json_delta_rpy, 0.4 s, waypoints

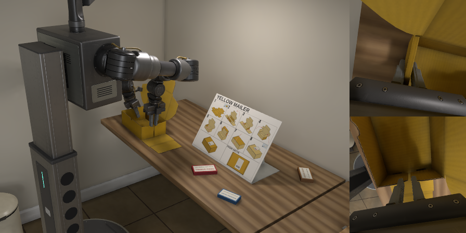R 451 -8 84, 0 9 -100, 99 -14 -1, 19. L 519 215 41, 35 -4 -94, -19 -98 -3, 15. Base. Camera -686 -1290 887, 65 64 -41, 71 -70 3

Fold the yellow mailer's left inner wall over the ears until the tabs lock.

{"right": {"position": {"x": 1.4, "y": -0.7, "z": -8.1}, "rotation": {"roll": -0.3, "pitch": -0.4, "yaw": -0.1}}, "left": {"position": {"x": 2.8, "y": 3.5, "z": -10.0}, "rotation": {"roll": 1.7, "pitch": -0.1, "yaw": 0.2}, "grip": 0.05}}
